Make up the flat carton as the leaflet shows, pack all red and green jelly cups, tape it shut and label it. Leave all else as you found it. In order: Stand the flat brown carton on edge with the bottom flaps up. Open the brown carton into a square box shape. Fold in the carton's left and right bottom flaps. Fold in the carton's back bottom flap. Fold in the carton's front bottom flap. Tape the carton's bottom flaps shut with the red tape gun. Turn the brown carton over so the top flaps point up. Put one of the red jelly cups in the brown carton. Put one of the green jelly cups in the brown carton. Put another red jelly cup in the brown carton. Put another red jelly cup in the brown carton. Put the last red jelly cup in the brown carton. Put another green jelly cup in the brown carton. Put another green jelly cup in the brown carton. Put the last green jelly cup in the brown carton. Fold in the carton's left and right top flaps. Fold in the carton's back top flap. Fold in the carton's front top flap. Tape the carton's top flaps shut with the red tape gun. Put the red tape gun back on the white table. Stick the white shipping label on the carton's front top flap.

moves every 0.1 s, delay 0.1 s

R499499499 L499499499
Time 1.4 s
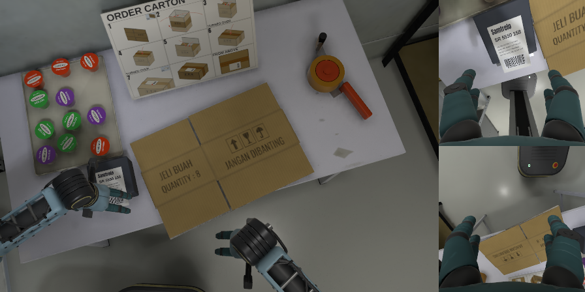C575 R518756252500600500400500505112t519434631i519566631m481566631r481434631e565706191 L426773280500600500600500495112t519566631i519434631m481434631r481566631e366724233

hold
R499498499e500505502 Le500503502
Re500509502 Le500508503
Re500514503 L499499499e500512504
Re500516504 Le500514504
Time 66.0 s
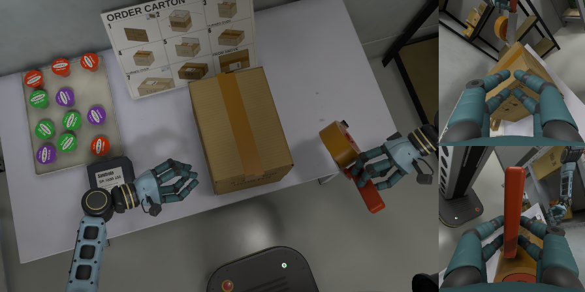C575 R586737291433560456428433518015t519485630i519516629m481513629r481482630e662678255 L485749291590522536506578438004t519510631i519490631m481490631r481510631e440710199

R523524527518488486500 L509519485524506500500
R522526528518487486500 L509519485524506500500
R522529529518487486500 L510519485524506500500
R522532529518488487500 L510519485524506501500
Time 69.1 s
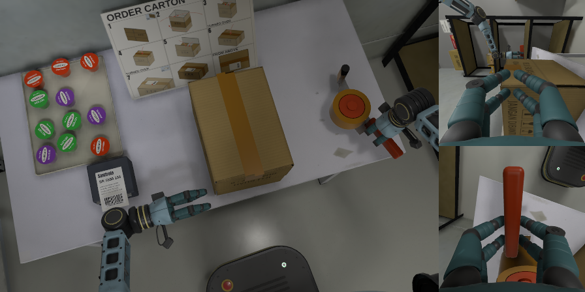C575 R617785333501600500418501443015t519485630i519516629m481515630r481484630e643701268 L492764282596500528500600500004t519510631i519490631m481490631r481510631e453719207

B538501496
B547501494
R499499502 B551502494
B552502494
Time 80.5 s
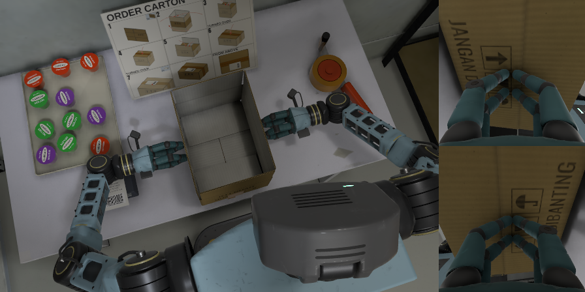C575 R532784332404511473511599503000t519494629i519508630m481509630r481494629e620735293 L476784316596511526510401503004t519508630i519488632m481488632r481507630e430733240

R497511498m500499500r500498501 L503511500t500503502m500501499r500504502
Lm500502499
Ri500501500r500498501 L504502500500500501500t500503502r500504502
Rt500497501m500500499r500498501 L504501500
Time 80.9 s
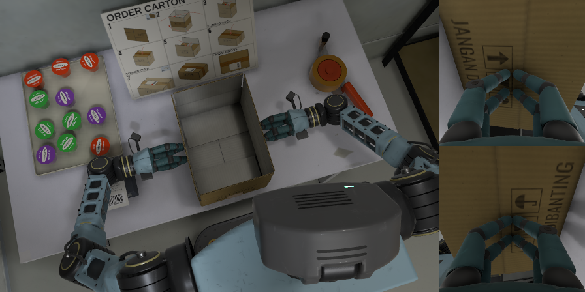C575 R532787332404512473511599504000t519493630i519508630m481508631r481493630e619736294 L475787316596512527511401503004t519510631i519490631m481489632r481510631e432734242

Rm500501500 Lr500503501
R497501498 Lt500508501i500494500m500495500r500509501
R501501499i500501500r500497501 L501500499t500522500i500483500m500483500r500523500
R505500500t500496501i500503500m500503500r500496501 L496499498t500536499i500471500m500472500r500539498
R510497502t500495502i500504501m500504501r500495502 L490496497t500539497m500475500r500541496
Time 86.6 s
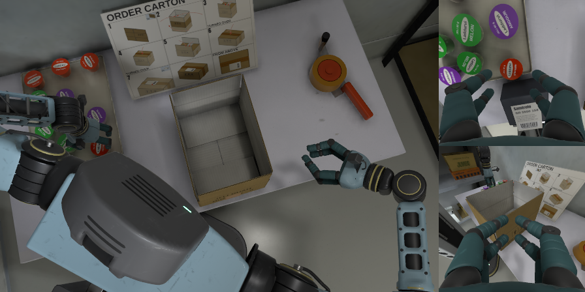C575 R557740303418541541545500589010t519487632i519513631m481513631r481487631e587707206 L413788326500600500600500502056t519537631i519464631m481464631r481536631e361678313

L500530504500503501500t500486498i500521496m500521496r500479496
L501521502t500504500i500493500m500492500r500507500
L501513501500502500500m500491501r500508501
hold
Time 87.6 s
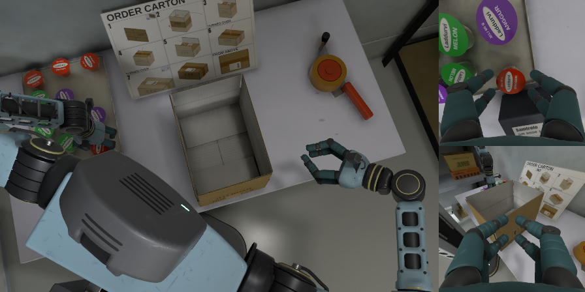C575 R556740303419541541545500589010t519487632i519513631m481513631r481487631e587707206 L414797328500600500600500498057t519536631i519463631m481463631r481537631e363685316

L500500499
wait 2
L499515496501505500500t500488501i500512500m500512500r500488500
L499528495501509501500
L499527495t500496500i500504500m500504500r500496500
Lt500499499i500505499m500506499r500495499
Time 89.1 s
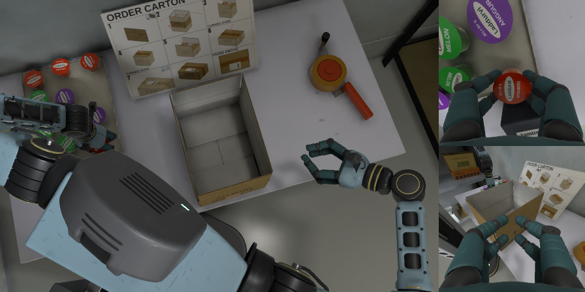C575 R556740303418541541545500589010t519487632i519513631m481513631r481487631e587707206 L414795327500600501599500490031t519524630i519477630m481476631r481525631e362682315

L530447537500520500500t500494499i500511498m500512497r500487497
L543451537499524500500t500493498i500512497r500486496
L555453530499526500500t500494499i500510497m500511497r500488497
L560454523500527500500t500495499i500508498m500509498r500490497
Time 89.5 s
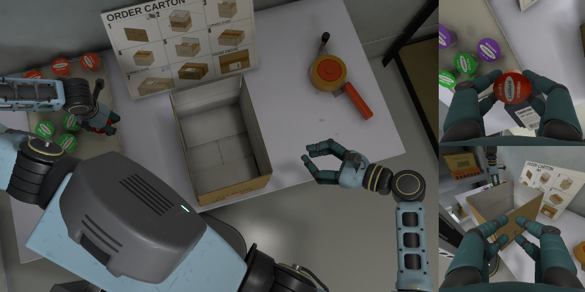C575 R556740303419541541545500589010t519487632i519513631m481513631r481487631e587707206 L424777339499600500594501467030t519523630i519478630m481477630r481524631e364683317

L563453513500527500500t500497499i500507498m500508498r500491498
L564452505500527500500i500506498m500506498r500492498e534535535
L563449497500527500500t500498500i500505499m500505499r500493499
L562448491500527500500m500506499
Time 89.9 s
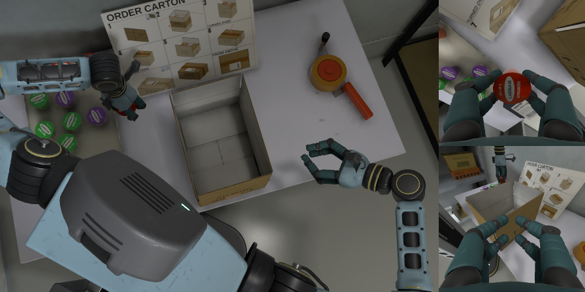C575 R556740303419541541545500589010t519487632i519513631m481513631r481487631e587707206 L445761343499600500580501439031t519524630i519477630m481476630r481524631e374695328

L560450481500526500500t500496500i500508498m500508498r500491498
L560457475500526500500
L563473479500526500500t500497499i500506498m500507498r500492498
L565494487499527500500t500499499i500504499m500504499r500495498e569508528
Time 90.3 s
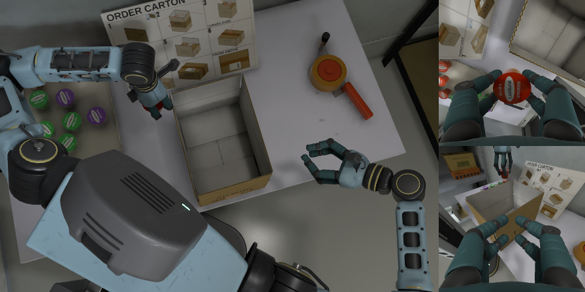C575 R557740303419541541545500589010t519487632i519513631m481513631r481487631e587707206 L466745338499600501557501418030t519524631i519477630m481476631r481524631e394703340

L552525496499525499500t499500500i500502500m500503500r500496499e550507516
L533552500500522499500i500501500m500502500r500497499e527511504
L514570501500515499500t500497500i500505499m500506499r500492499e509520494
L503577500t500495499i500508498m500508498r500490498e501528487
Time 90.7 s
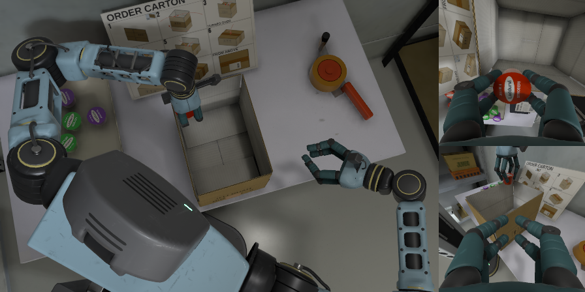C575 R557741303418541541545500589010t519487632i519513631m481513631r481487631e587707206 L483754336499600500532500405032t518525631i519476631m481476631r481525631e408707344

L498580499t500496499r500491498
L497580499t500498499i500505498m500506498r500494498
L498580500t499500500i500503499m500504499r500496499
L498576500t500501500i500502499m500502499r500497499
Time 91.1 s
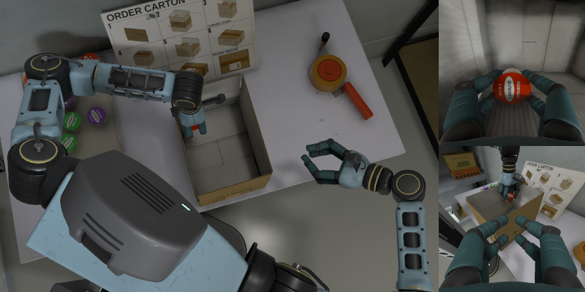C575 R557740303419541541545500589010t519487632i519513631m481513631r481487631e587707206 L484784336499600499528500404031t519524630i519477630m481476631r481524631e409717338

L497561500t500499500i500503500m500503499r500495499
L497544499t500497499i500506499m500506498r500493498
L497526499t500495499i500509498m500509498r500490497
L498514499t500495499m500509498r500489497
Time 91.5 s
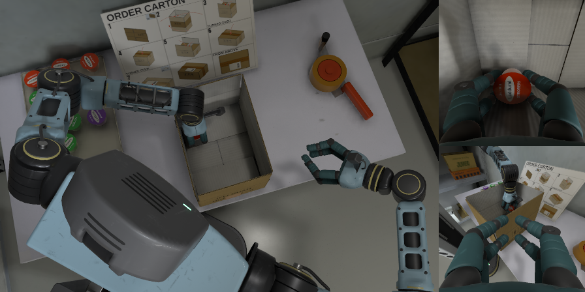C575 R557740303419541541545500589010t519487632i519513631m481513631r481487631e587707206 L484801336499600500528500404031t519524630i519477630m481476630r481524631e411723334

L498506500501500499500r500490498
Lt500499500i500504499m500504499r500495499
Li500503499
Li500502499m500503499r500496499
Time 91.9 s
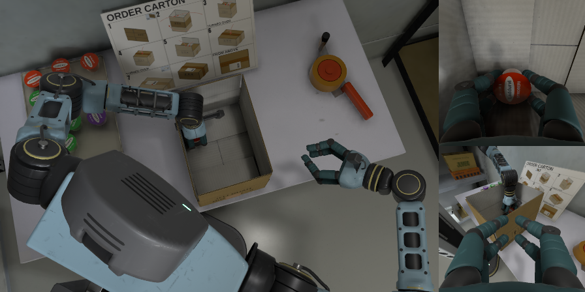C575 R557740303418541541545500589010t519487632i519513631m481513631r481487631e587707206 L484804336500600500528501404031t519524631i519477630m481476630r481524631e411724334

Lt500499500m500502500
hold
Li500504499m500504499
Li500502500m500502500r500498500
Lt500500499i500501500m500501500r500501500
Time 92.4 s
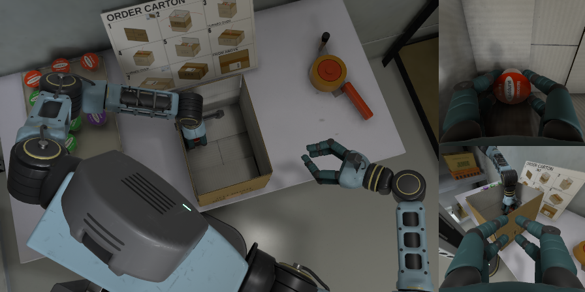C575 R557740303418541541545500589010t519487632i519513631m481513631r481487631e587707206 L483803336500600501528501404032t519524631i519476630m481476631r481524631e411724334

Lt500502500i500498500m500498500r500502500
Lt500505500i500496500m500496500r500504500
Lt500511500i500488500m500489500r500511500
L499499499t500511500i500488500m500488500r500511500
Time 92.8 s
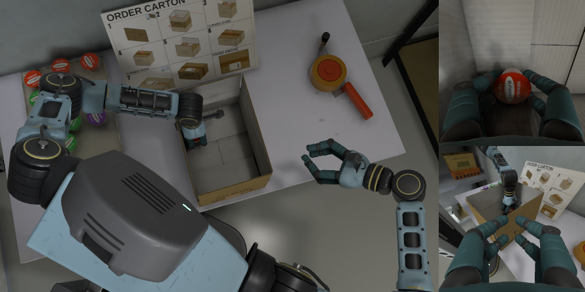C575 R557740303418541541545500589010t519487632i519513631m481513631r481487631e587707206 L483803336500600501528501404041t519529631i519472631m481472631r481529631e411724334

Lm500491500r500508500
hold
hold
hold
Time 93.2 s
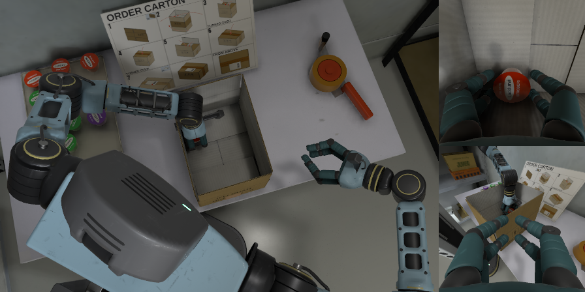C575 R557740303418541541545500589010t519487632i519513631m481513631r481487631e587707206 L483803336500600501528501404058t519537631i519463630m481463631r481536631e411724334

L499498500
L499496500
L499483500
L499464499e494486509
L499444499e492480513
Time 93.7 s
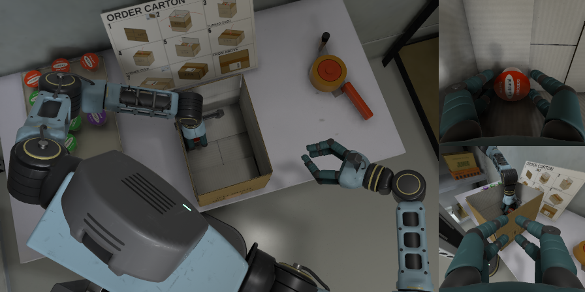C575 R557740303418541541545500589010t519487632i519513631m481513631r481487631e587707206 L484798336500600501528501404058t519537631i519463630m481463631r481536631e410722335

L499430499e492476515
L499424499e494475515
L499421499
L498420499
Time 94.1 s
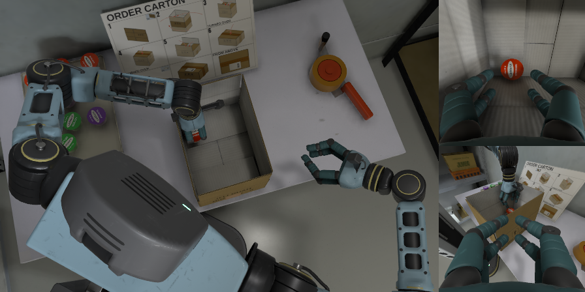C575 R557740303418541541545500589010t519487632i519513631m481513631r481487631e587707206 L483774336500600501528501404058t519537631i519463630m481463631r481536631e407713340

L496420499
L482432500
L459453500
L440479505
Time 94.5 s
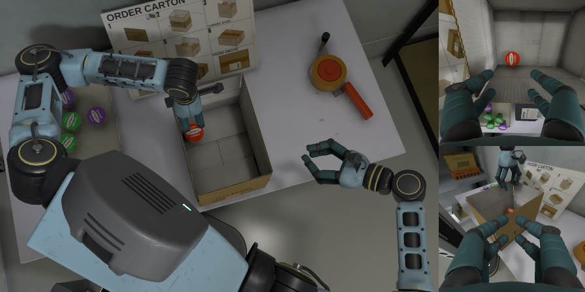C575 R557741303418541541545500589010t519487632i519513631m481513631r481487631e587707206 L479750336501600501528501404058t519537631i519463630m481463631r481536631e402705343

L430501514499501501500
L428516521
L428525524
L428528521500501501500
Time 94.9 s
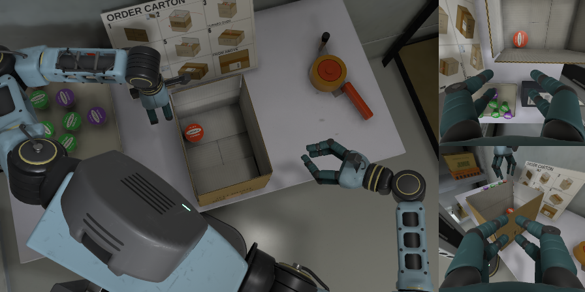C575 R556740303418541541545500589010t519487632i519513631m481513631r481487631e587707206 L458752341500600500527500404058t519537631i519463630m481463631r481536631e379697332

L427527516
L426526508
L424525500
L425525491500501500500
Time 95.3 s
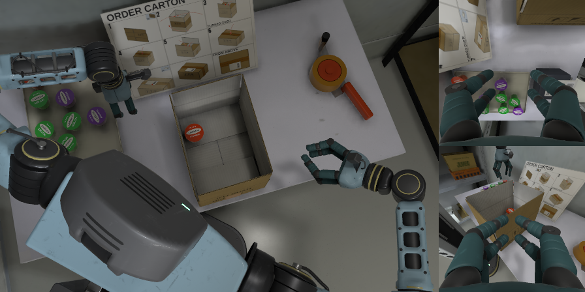C575 R557740303418541541545500589010t519487632i519513631m481513631r481487631e587707206 L433761347500600500526500403058t519537631i519463630m481463631r481536631e364682317

L426525483e483458458
L429526478e489463463
L431527477500501501500
L431528481
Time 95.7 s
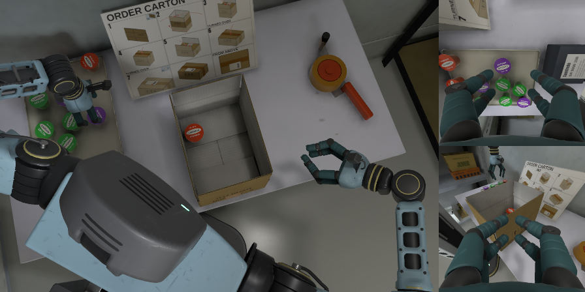C575 R556740303418541541545500589010t519487632i519513631m481513631r481487631e587707206 L405772340500600500525500403058t519537631i519463630m481463631r481536631e359668304

L429529488500501501500
L428530495
L428532499501501500500
L439536500
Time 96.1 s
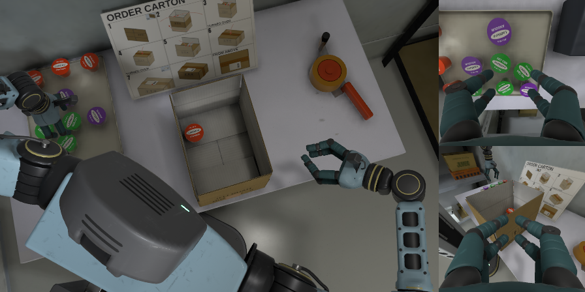C575 R557740303418541541545500589010t519487632i519513631m481513631r481487631e587707206 L384781338500600500524500403058t519537631i519463630m481463631r481536631e359664301

L460542500
L480539500500501501500
L493527500
L499513500
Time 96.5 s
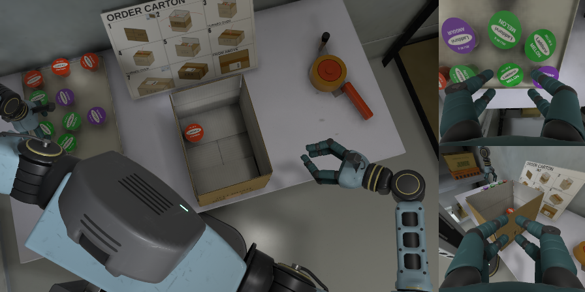C575 R556740303419541541545500589010t519487632i519513631m481513631r481487631e587707206 L370794338500600500523500403058t519537631i519463630m481463631r481536631e359671307

hold
hold
hold
L500500499
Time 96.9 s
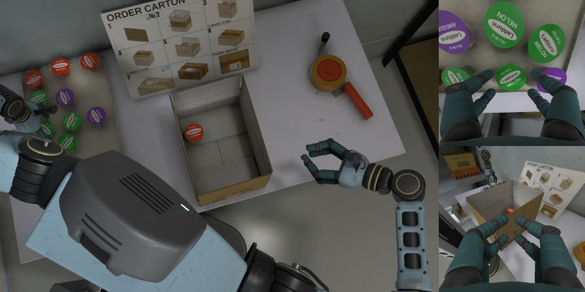C575 R556740303419541541545500589010t519487632i519513631m481513631r481487631e587707206 L370796338500600500523500403058t519537631i519463630m481463631r481536631e359672307

hold
L500508499t500488500i500512500m500512500r500488500
L501523500t500497500i500505500m500505500r500496500
L502528500t500494500i500510500m500510499r500490499
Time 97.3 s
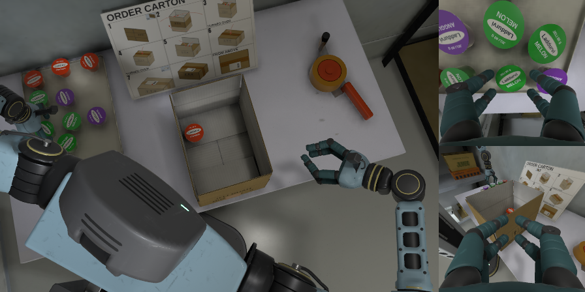C575 R556740303419541541545500589010t519487632i519513631m481513631r481487631e587707206 L370799338500600500523500403045t519530631i519469631m481469631r481531631e360674309

L502520500t500495500i500504500m500505500r500495500
Lt500496500i500499500m500500501r500500501
Lt500495500m500497500r500502500
L500498499t500499500i500504500m500503500r500496500
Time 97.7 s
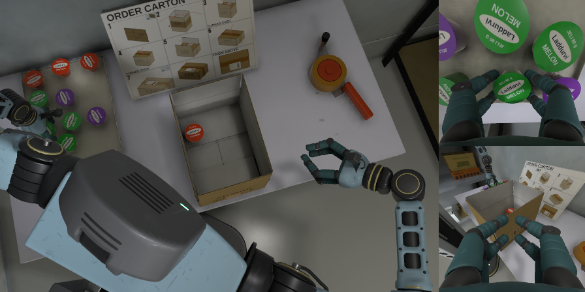C575 R556740303419541541545500589010t519487632i519513631m481513631r481487631e587707206 L371804339500600500523500403041t519527631i519470631m481471631r481529631e360679311

L499495499t500495499i500511499m500511498r500489498
L500482499t500499500i500504500m500505500r500496500
L500463499m500502500
L510447497t500496499i500504499m500506498r500493498
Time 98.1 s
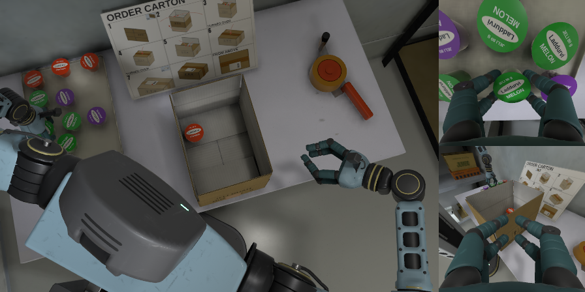C575 R556740303419541541545500589010t519487632i519513631m481513631r481487631e587707206 L371799339500600500523500403035t519526631i519474631m481474631r481526631e360674309

L527441494t500491498i500511497m500512496r500486496e496460471
L547444491500499499500t500491498i500513497m500514496r500485496
L561452489i500512497r500486496
L567458497i500511497m500512497r500488496
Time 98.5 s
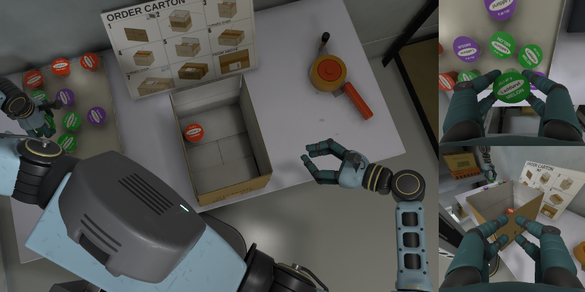C575 R556740303418541541545500589010t519487632i519513631m481513631r481487631e587707206 L383780336500600501523501403031t519523630i519476630m481475630r481524631e359662300

L566461511t499495499i500509498m500510498r500490497
L564463525t499496499i500507498m500508498r500491498
L565465531499499500500t500497499i500506498r500492498
L569467528m500507498r500493498
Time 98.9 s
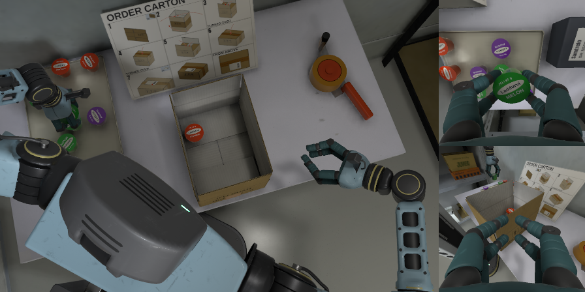C575 R556740303419541541545500589010t519487632i519513631m481513631r481487631e587707206 L405767342500600500524500403031t519523630i519476630m481475630r481524631e359666303

L573469522500499499500i500506499m500508498r500492498
L576470513t500495499i500508498m500510498r500490497
L577471504500499499500t499494499i500510498m500512497r500487497
L577471495t499493498i500511497
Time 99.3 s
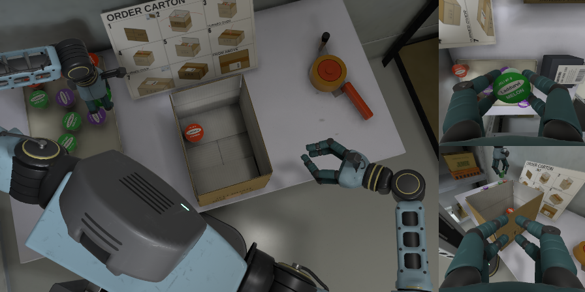C575 R556740303419541541545500589010t519487632i519513631m481513631r481487631e587707206 L431757348500600500525500403031t519523630i519476630m481475630r481524630e364681318

L576472487500499500500
L574473478t500495499i500509498m500511497r500489497e553543547
L572474470501499499500i500508498m500510497r500490497e561535544
L569476461t500496499i500507498m500509498r500491497e567529539
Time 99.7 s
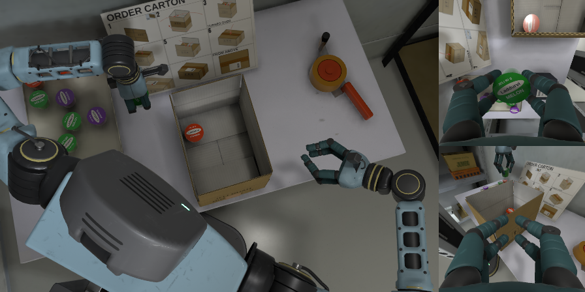C575 R556740303419541541545500589010t519487632i519513631m481513631r481487631e587707206 L457748342500600500526500403031t519523630i519476630m481475630r481524631e381697334

L565479454500499499500r500492498e573525533
L561486449t500496499m500508498e575511529
L558495447i500507499m500509498r500491498e576500524
L549514455500499500500r500490498e563502515
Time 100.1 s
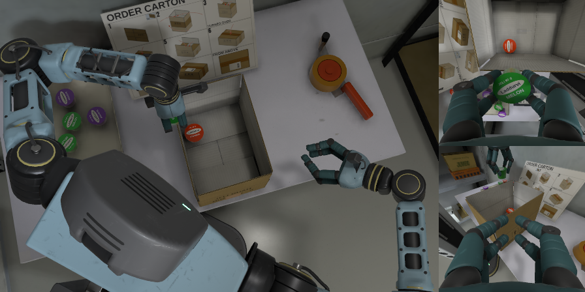C575 R557740303419541541545500589010t519487632i519513631m481513631r481487631e587707206 L479742326500600500527501404031t519523630i519476630m481475630r481524631e406702345

L537540471e543514502
L523563486e519525493
L510576496e502529488
L501582499e494533484
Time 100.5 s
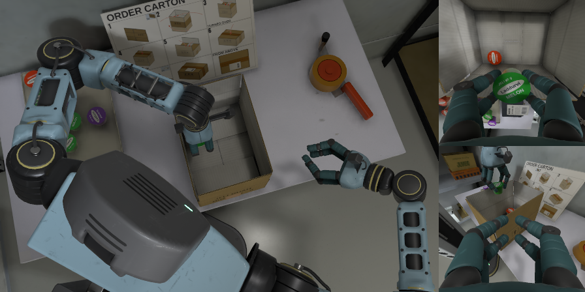C575 R557740303418541541545500589010t519487632i519513631m481513631r481487631e587707206 L490760319499600500528501404031t519523630i519476630m481475630r481524631e418709344

L498583500m500508498r500492497
L497583500
L497582500t499497499i500506498r500492498
L497573500i500507498
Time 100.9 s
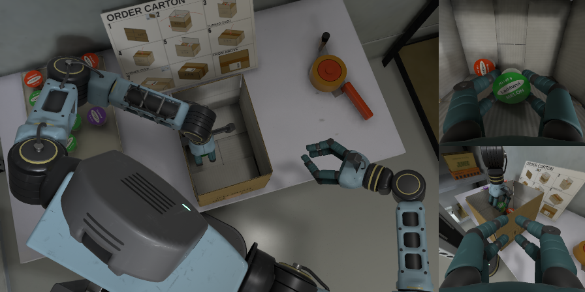C575 R557740303419541541545500589010t519487632i519513631m481513631r481487631e587707206 L490787319499600500528500404031t519523630i519476630m481475630r481524630e418719338

L496557500t500495499i500508498m500510498r500490498
L497537500t500494499i500510498m500512497r500488497
L497522500t500493498i500511497r500487496
hold
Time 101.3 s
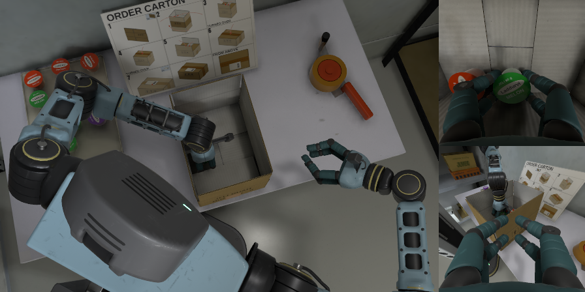C575 R557740303418541541545500589010t519487632i519513631m481513631r481487631e587707206 L490804319499600500528500404030t519523630i519476630m481475630r481524630e419725334

L498504500t500496499i500507498m500509498r500491498
L498501500t500498500i500504499m500506499r500494499
hold
Li500505499
Lr500493498
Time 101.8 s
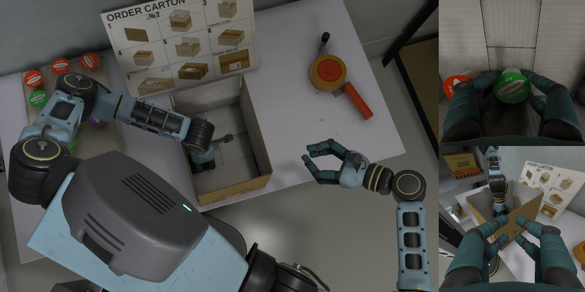C575 R557740303418541541545500589010t519487632i519513631m481513631r481487631e587707206 L489804319500600500528500404032t519524630i519476630m481475631r481524631e419725334

hold
hold
L498500500
hold
Li500504499
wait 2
Lt500499500i500502500m500503500r500497500
L499499500t500501500i500501500m500501500r500501500
Lt500502500i500498500m500498500r500502500
Lt500504500i500496500m500496500r500504500
L499499499t500511500i500489500m500489500r500510500
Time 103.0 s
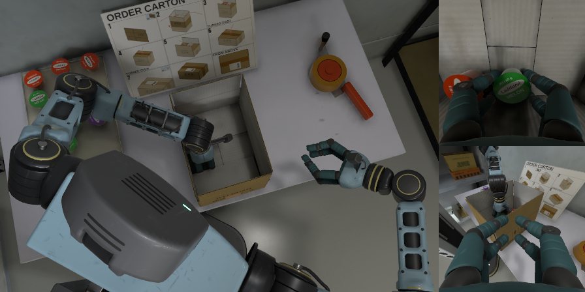C575 R557740303418541541545500589010t519487632i519513631m481513631r481487631e587707206 L489804319500600500528500404036t519526630i519474631m481473631r481527631e418725334

Lt500512500i500488500m500488500r500511500
Lt500509500i500491500m500492500r500508500
hold
hold
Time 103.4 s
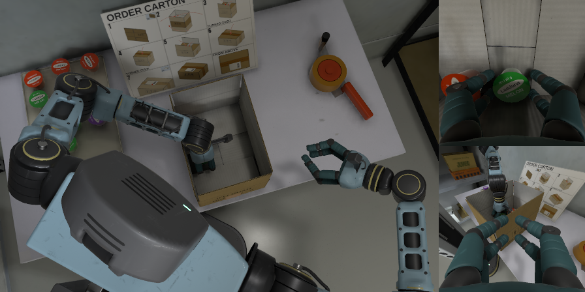C575 R557740303418541541545500589010t519487632i519513631m481513631r481487631e587707206 L489804319500600500528500404058t519537631i519463631m481464631r481536631e418725334

hold
L499498500
L499496500e500496503
L499483500e498492506
L499464500e495486511
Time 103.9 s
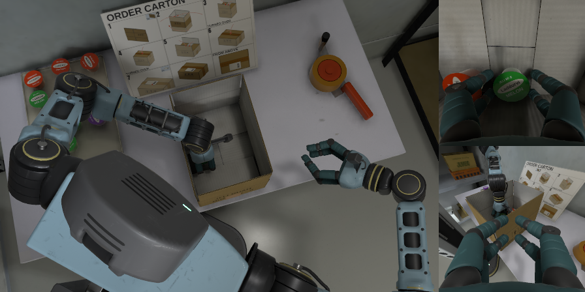C575 R557740303418541541545500589010t519487632i519513631m481513631r481487631e587707206 L489802319500600500528500404058t519537631i519463631m481463631r481536631e418724335

L499443500e493481514
L499429499e494477516
L499422499e497475516
L499419499e501474516
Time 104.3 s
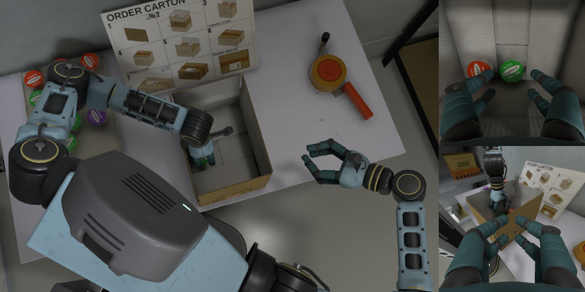C575 R557740303418541541545500589010t519487632i519513631m481513631r481487631e587707206 L489781319501600500528500404058t519537631i519463631m481463631r481536631e416717340

L497419501e502474515
L495420502e503474514
L483431510e489472512
L464450521
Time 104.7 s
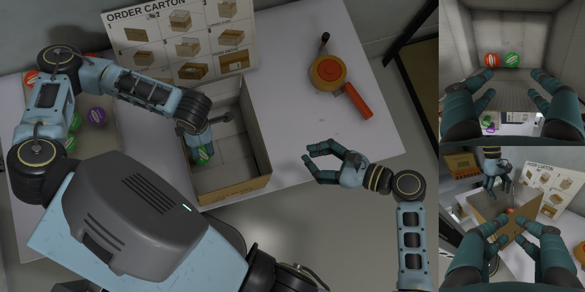C575 R557740303418541541545500589010t519487632i519513631m481513631r481487631e587707206 L488754320501600501528500404058t519537631i519463631m481463631r481536631e415708344

L448473534
L439492544
L436505548
L434514546500499501500
